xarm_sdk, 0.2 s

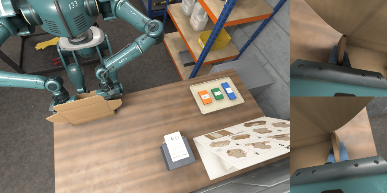R 515 -99 870, 53 0 -85, 0 -100 0, 9. L 514 111 871, 55 1 -83, 1 -100 0, 10. Base. Camera 849 169 1623, -43 15 -89, 28 96 2
right.set_servo_cartesian([514.8, -98.8, 869.5, 179.9, -32.0, 0.2])
right.set_gripper_position(68)
left.set_servo_cartesian([514.5, 111.2, 870.7, -179.9, -33.5, 0.5])
left.set_gripper_position(76)
base.move(0.0, 0.0, 0.0)

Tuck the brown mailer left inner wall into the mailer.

right.set_servo_cartesian([517.1, -99.6, 863.9, 179.9, -33.7, 0.4])
right.set_gripper_position(0)
left.set_servo_cartesian([515.9, 111.3, 850.3, -180.1, -34.5, 0.8])
left.set_gripper_position(64)
base.move(0.0, -0.1, 0.0)
